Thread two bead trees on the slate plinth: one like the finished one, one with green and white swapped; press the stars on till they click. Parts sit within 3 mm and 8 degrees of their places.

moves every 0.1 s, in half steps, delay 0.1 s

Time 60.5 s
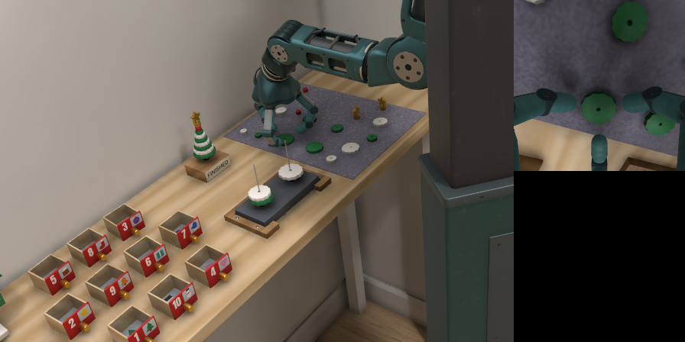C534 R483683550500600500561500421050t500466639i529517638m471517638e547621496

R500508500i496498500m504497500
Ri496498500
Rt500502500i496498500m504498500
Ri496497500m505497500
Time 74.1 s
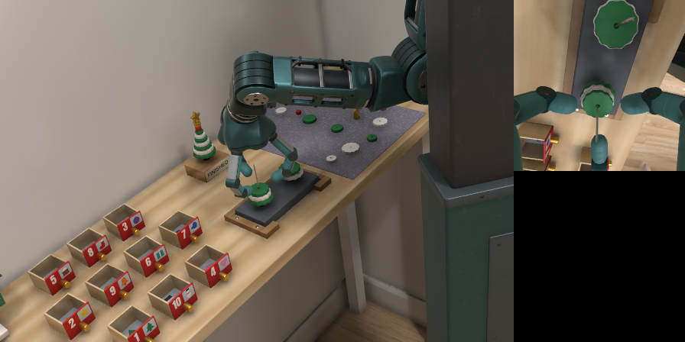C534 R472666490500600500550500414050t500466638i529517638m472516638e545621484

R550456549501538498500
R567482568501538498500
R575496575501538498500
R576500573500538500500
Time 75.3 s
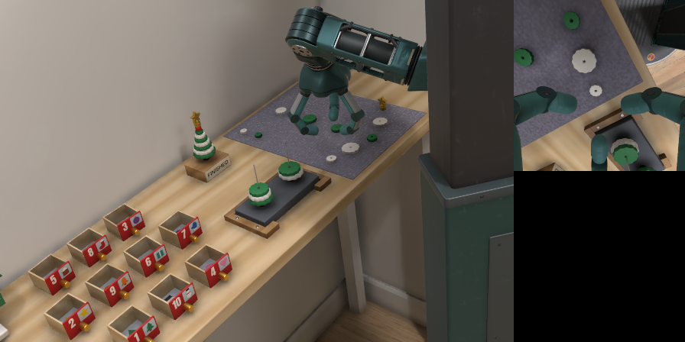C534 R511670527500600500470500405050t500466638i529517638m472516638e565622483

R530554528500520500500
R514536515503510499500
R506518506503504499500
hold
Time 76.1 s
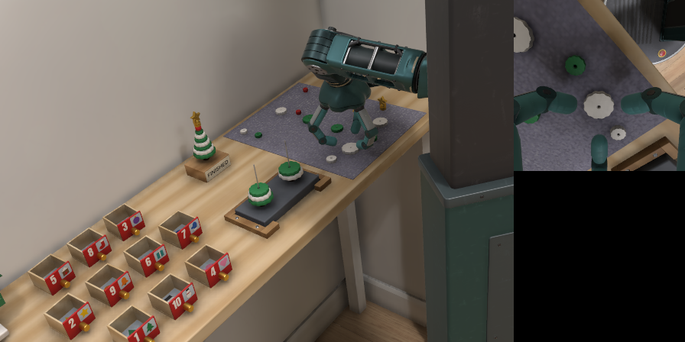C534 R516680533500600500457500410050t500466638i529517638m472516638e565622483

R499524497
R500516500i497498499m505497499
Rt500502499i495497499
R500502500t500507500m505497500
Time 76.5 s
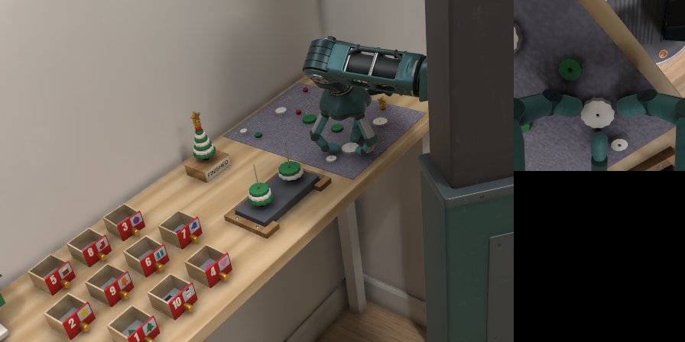C534 R516685532500600500457500410038t500472637i524514637m477513636e565622483

Rt500506500i495497500m504498500
Rt500504500i496498500m504498500
Rt500499500i496498500m504497500
Rt500499499i498499499m502499499
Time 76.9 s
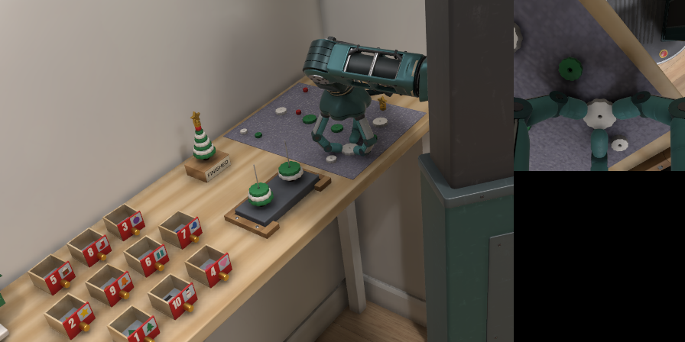C534 R516684532500600500457500410029t500477637i520512637m480511637e565622483

Rt500501498i496498497m504498497
R500500500
R500486500
R497470498500498500500i497498498
R492458493500488500500
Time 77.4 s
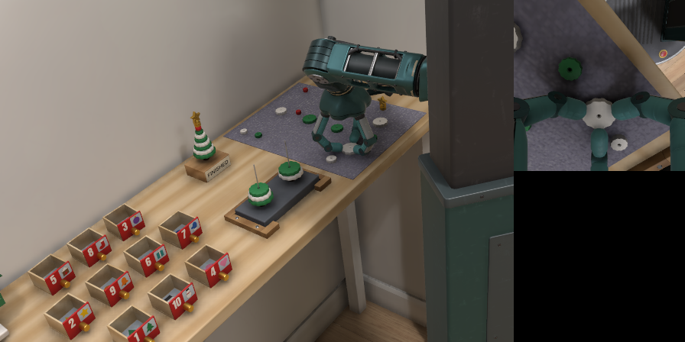C534 R516683532500600500457500410029t500476636i520511636m481511636e565622483

R486452488500476500500
R480452482500468500500
R475452479500464500500
R471456474500464500500
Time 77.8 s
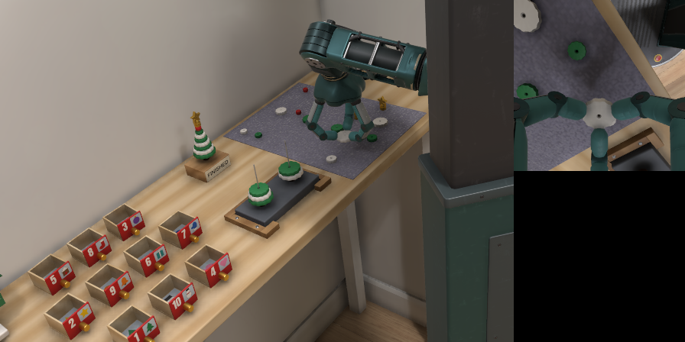C534 R513673529500600501473500404029t500476636i520511636m481511636e567622483

R469458473500464500500
R469458473498464499500
R468458475498462499500
R467458472499462502500
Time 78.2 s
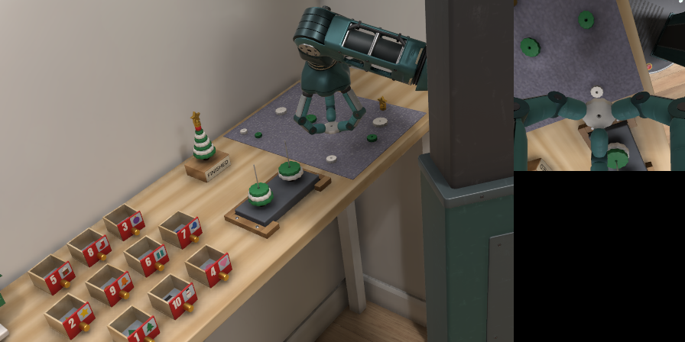C534 R507665525500600501496501400029t500476636i520511636m481511636e566622483

R467460472499464502500
R465464469500464500500
R462472467500464500500
R458482465500464500500
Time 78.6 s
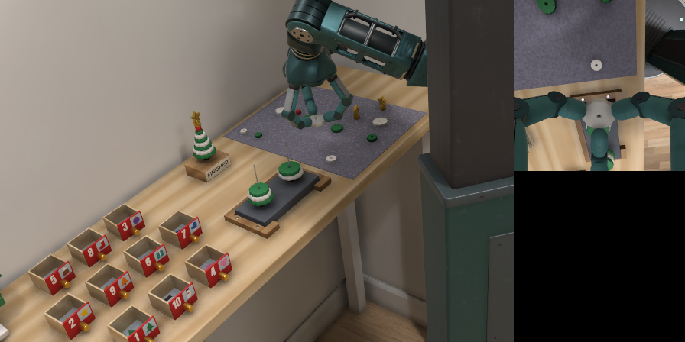C534 R500657519500600500522500402029t500476636i520511636m481511636e564622485

R456492464498464499500
R459498463498466499500
R462502465499470502500
R466502471499480502500
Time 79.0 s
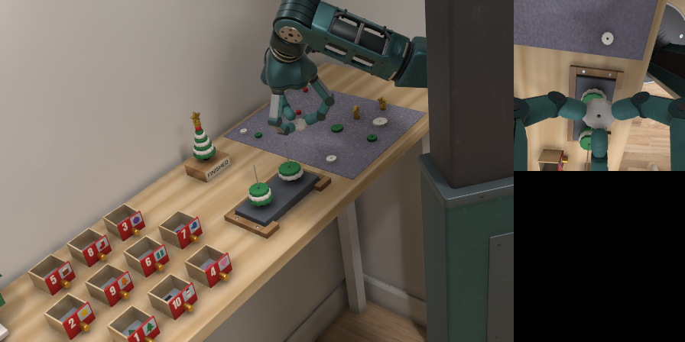C534 R492655511501600500546500411029t500476636i520511636m481511636e560622486

R473502478499490502500
R485500487
hold
R500500500
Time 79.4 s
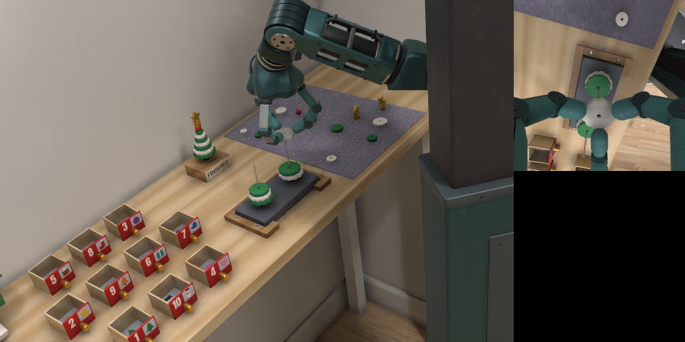C534 R486655507500600500555500416029t500476636i520511636m481511636e557622487

hold
hold
hold
R500506500
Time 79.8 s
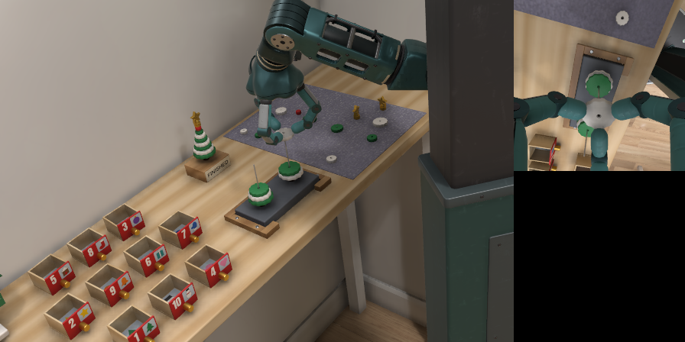C534 R486655507500600500554500416029t500476636i520511636m481511636e557622487

R502512501
R502516501
R502516501
R500522500
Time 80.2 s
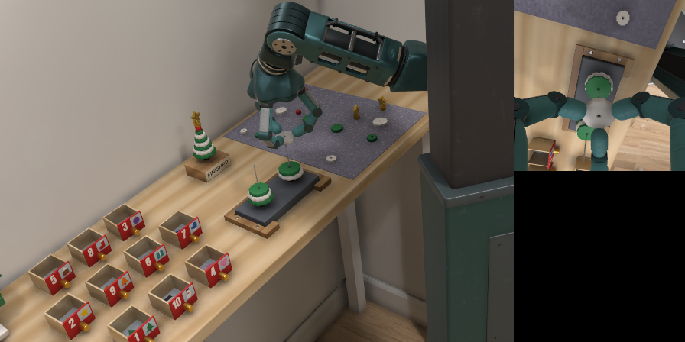C534 R486658507500600500554500416029t500476636i520511636m481511636e558622486

R500532500
R500540500
R500542500
R500542500
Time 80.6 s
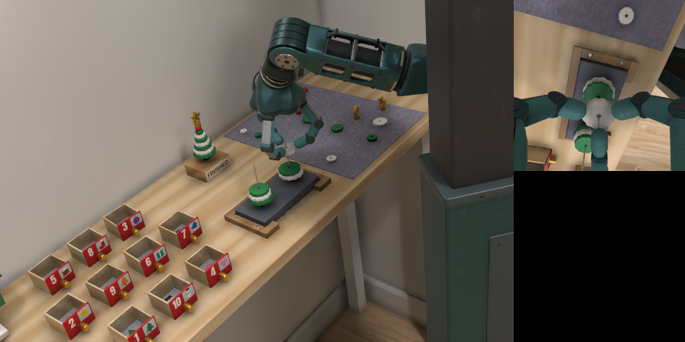C534 R486665507500600500554500416029t500476636i520511636m481511636e560622486

R500540500
R500528500
R500516500
hold
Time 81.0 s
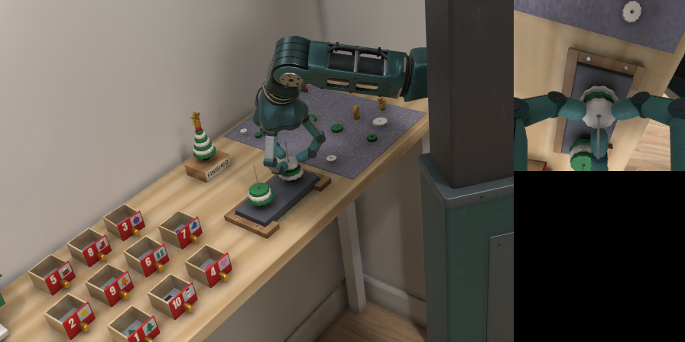C534 R486671507500600500554500416029t500476636i520511636m481511636e561622486

R502502501
hold
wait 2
Rt500501499i498499499m502499499
Rt500500499i499500500m501500500
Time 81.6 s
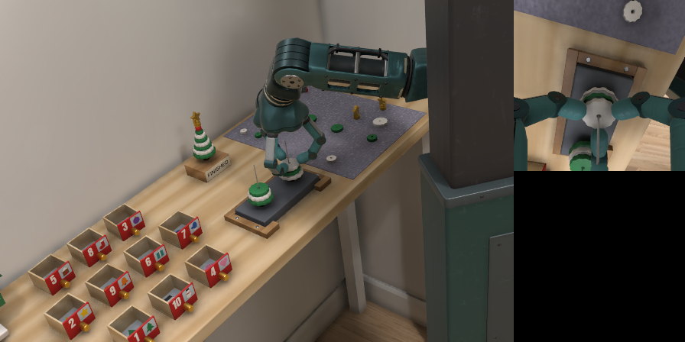C534 R486672507500600500554500416029t500476636i520511636m481511636e561622486

Rt500499500i501501500m499501500
Rt500498500i502501500m498501500
R500500500t500497501i503502500m497502500
Rt500494501i506503500m494504500
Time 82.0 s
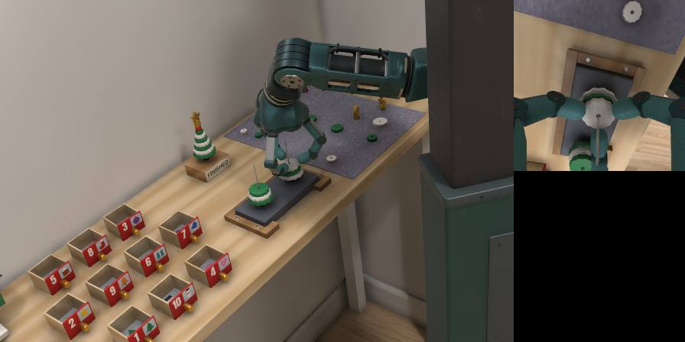C534 R486672507500600500554500416031t500475636i521512636m480512636e561622486

Ri506503500
Rt500496500
Rm498501500
Rt500499500m499501500
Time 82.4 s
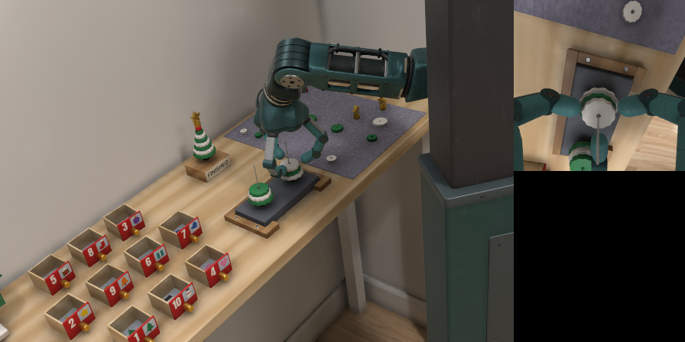C534 R486672507500600500554500416044t500469636i527515636m474515636e561622486

R500490500
R500472500500502500500
R502446504500506500500
R510422510500510500500
R528428528500514500500
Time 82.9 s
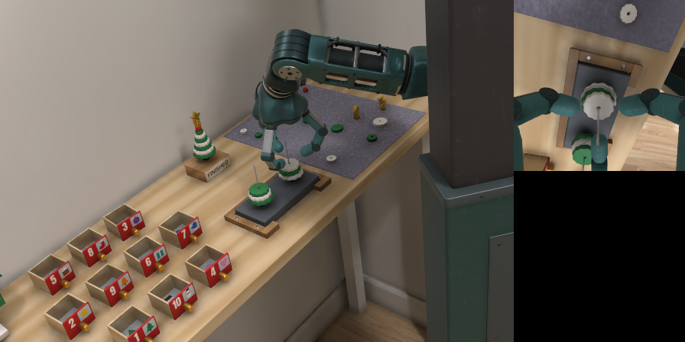C534 R487664507499600500552500415045t500469636i527515636m473515636e560622486

R553460553500516500500
R571496570499516497500
R576520573499516497500
R574532572501516498500
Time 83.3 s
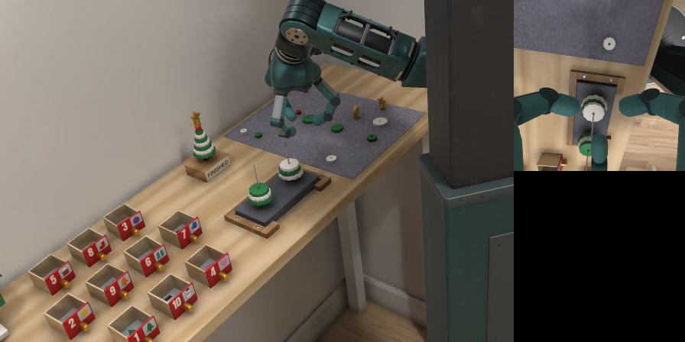C534 R496657516500600500544500410045t500469636i527515636m473515636e564622485

R572536571502516501500
R570536572502516501500
R570536572501516498500
R570536572501516498500
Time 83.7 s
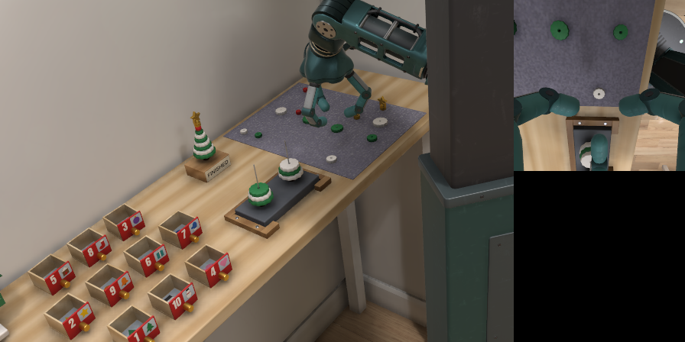C534 R513665533499600499532500405045t500469636i527515636m473515636e570621477

R570536572503516499500
R571538570503516499500
R569540569503516499500
R557542558503512499500
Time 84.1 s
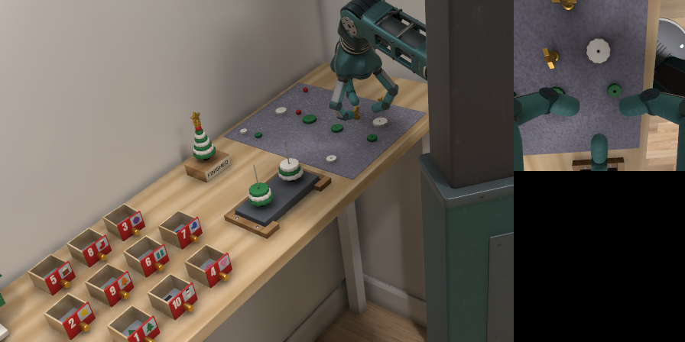C534 R527672547500600499521499402045t500469636i527515636m473515636e566621475

R537542537501508498500
R516532516
hold
R499502502502500501500
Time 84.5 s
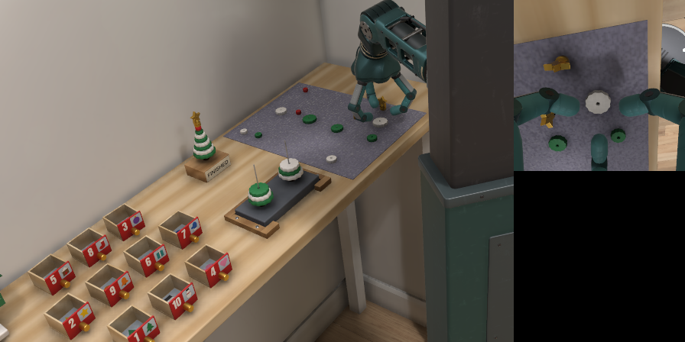C534 R534680553500600499516499401045t500469636i527515636m473515636e564622476

R500500500
hold
hold
R500514500t500503500i496498500m504498500
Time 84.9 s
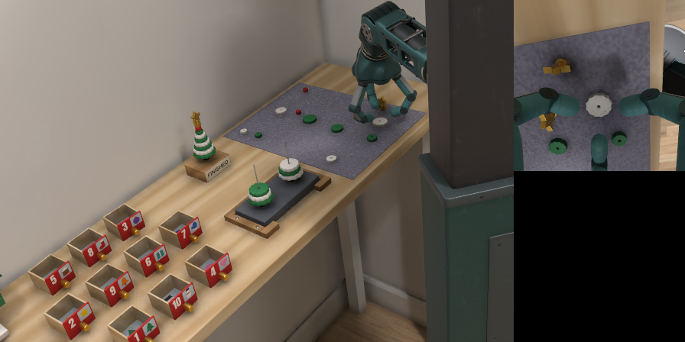C534 R534680554500600500516500401045t500469636i527515636m473515636e564622476

R499526497
R499526497t500505500i496498500m504498500
R501516498t500505500i496498500m504498500
Ri496498500m504498500
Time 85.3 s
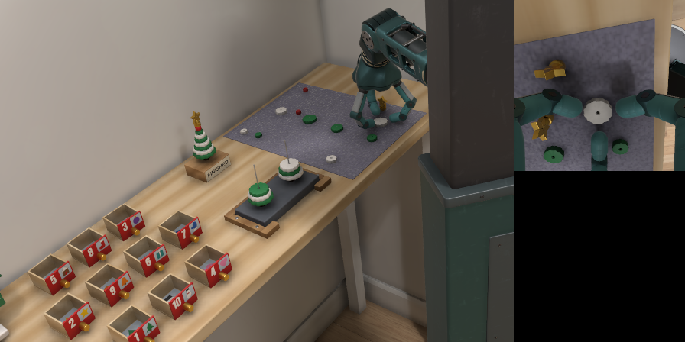C534 R534684553500600500516500401037t500473636i523513636m477513636e564622476

R500502500t500503500i496498500m504498500
Rt500503500i496498500m504498500
Rt500503500i496498500m504498500
Rt500503500i496498500m504498500
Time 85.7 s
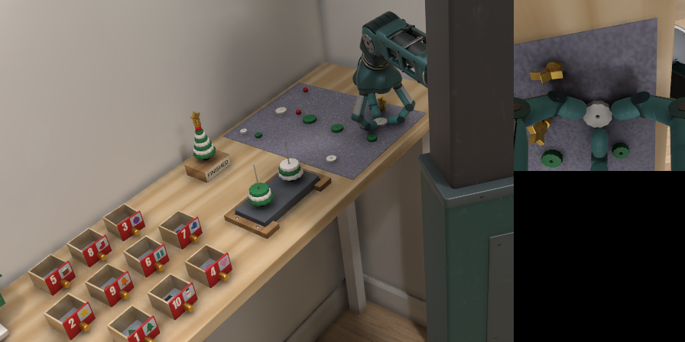C534 R534685553500600500516500401029t500477636i519511636m481511636e564622476

Rt500501500i496498500m502499500
Rt500501499i498499498m502499498
R500498500t500502498i496498497m504498497
R498484499
R496466495
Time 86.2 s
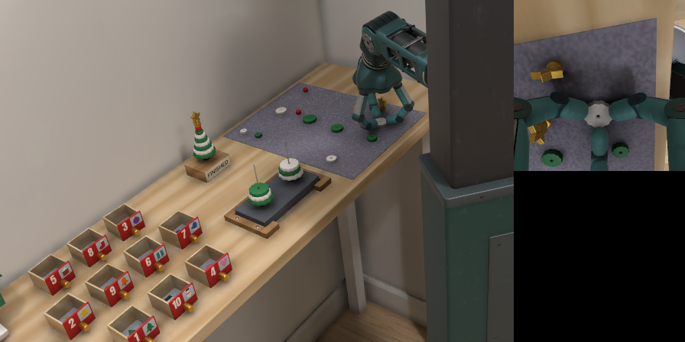C534 R534684553500600500516500401024t500478636i517510636m483510636e564621476

R481444480500498500500
R464434461500494500500
R445438443500488500500
R434450430498484499500
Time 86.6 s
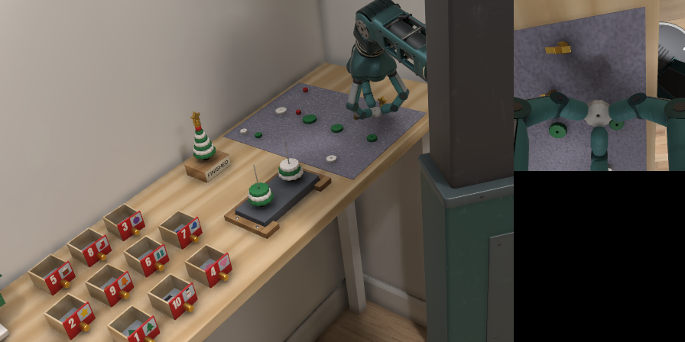C534 R529673548500600501519501402024t500478636i517510636m483510636e567621474

R428458424498484499500
R428460424498484499500
R425460425499484502500
R425460425499484502500
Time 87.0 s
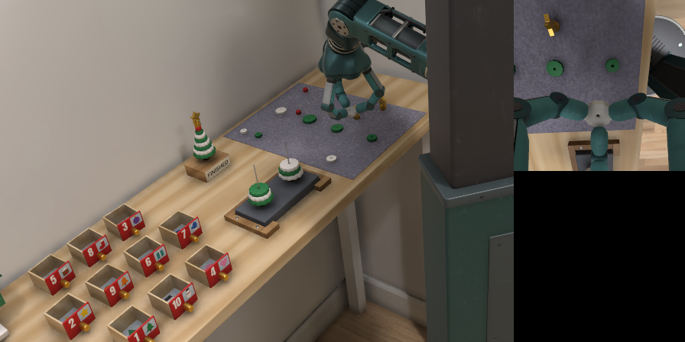C534 R514664533501600501530501405024t500478636i517510636m483510636e571621478

R424460422497486501500
R424462422497486501500
R423474421498484499500
R421486420498484499500
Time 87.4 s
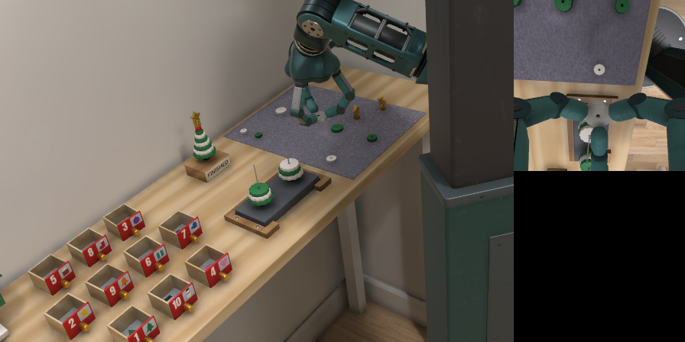C534 R501656519500600501538501408024t500478636i517510636m483510636e567622484

R419496419498484499500
R422500419497484501500
R424500420499484502500
R430500425499486502500
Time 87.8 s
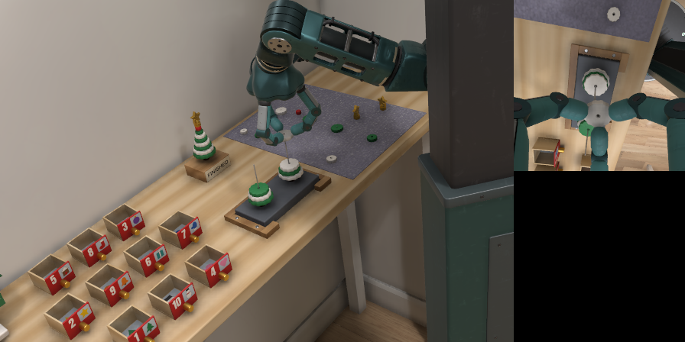C534 R482655501500600501550500413024t500478636i517510636m483510636e551622486

R445500443
R463502463
R480500482
R494500494
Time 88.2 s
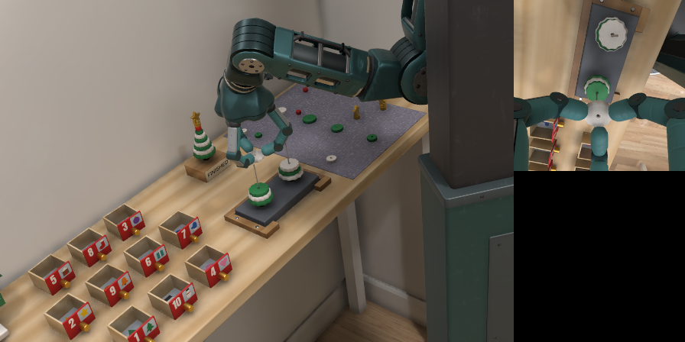C534 R472655490500600501554500416024t500478636i517510636m483510636e542621484

hold
hold
R502506501
R502512501
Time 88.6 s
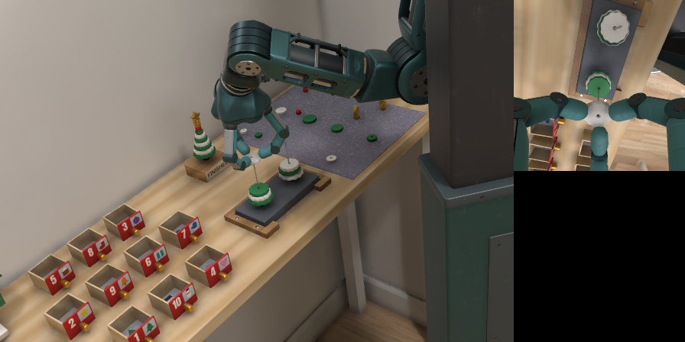C534 R472655490500600500554500416024t500478636i517510636m483510636e543621484

R502516501
R502516501
R500524500
R500536500
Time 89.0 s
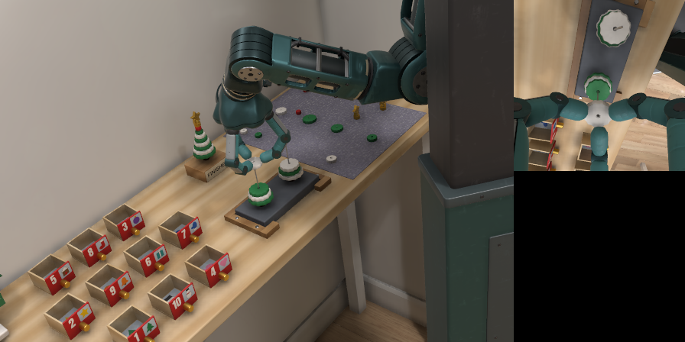C534 R472658490500600500554500416024t500478636i517510636m483510636e544621484

R500550500
R500554500i498498498m503497498
R500540500i498498498m503497498
R500520500i498498498m503497498
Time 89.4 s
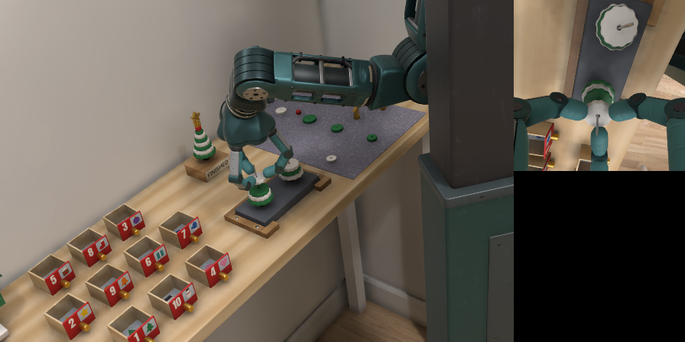C534 R472668490500600500554500416024t500478636i517510636m483510636e546621485

R500506500i498498498m502497498
Ri498498499m502497498
Ri498498499m502497498
Ri498498499m502497498
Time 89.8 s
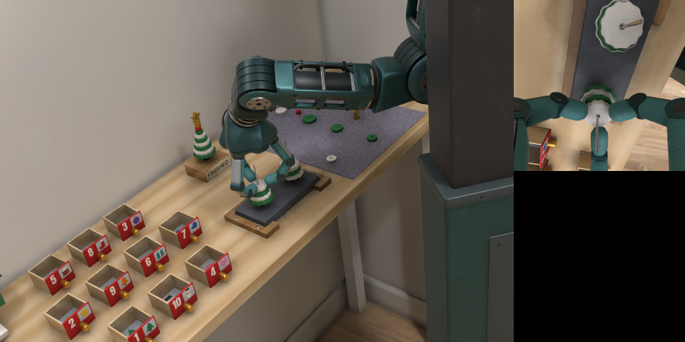C534 R472670490500600500554500416024t500478636i517510636m483510636e546621485

R500500500i498498499m502498499
Rt500501500i499499500m501499500
Rt500499500i501500500m499500500
Rt500498500i501501500m499501500
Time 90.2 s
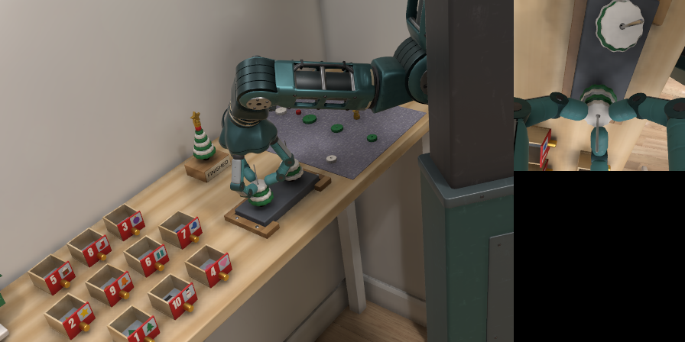C534 R472670490500600500554500416024t500478636i517510636m483510636e546621485

Rt500497500i502501500m498501500
Rt500494500i507504500m493504500
Rt500493500i509505500m491505500
Rt500494500
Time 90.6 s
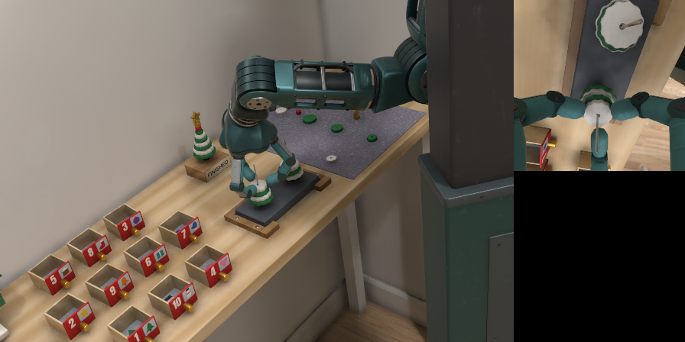C534 R472670490500600500554500416033t500474636i521512636m479512636e546621485

hold
hold
R500496500
R500480500
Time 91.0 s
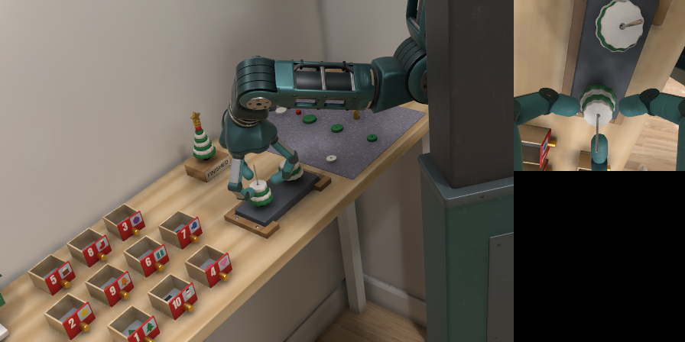C534 R472670490500600500554500416045t500469636i527515636m473515636e546621485

R501460503500502500500
R505440519500508500500
R514432540500512500500
R523452568500514500500
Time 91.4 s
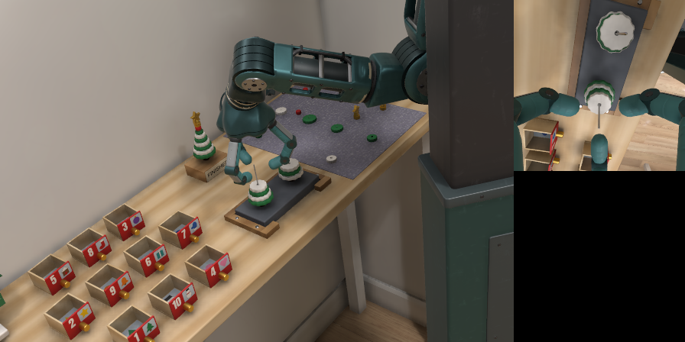C534 R473659494499600500550501413045t500469636i527515636m473516636e545621485

R529480590499514497500
R533498604499514497500
R532502606500514500500
R532512601502516501500
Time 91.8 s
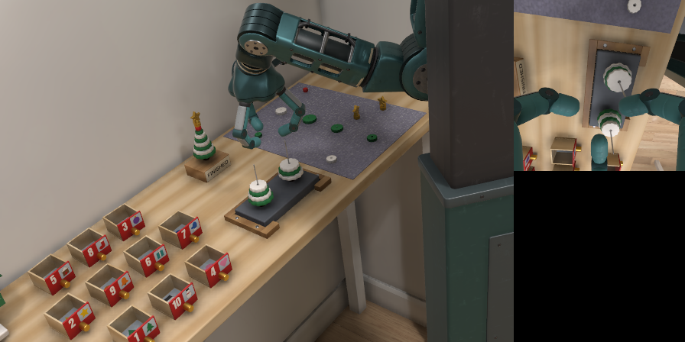C534 R480656514500600499541499409045t500469636i527515636m473516636e548622488

R531520598503516499500
R530530597503514499500
R530538597502514501500
R531542596502514501500
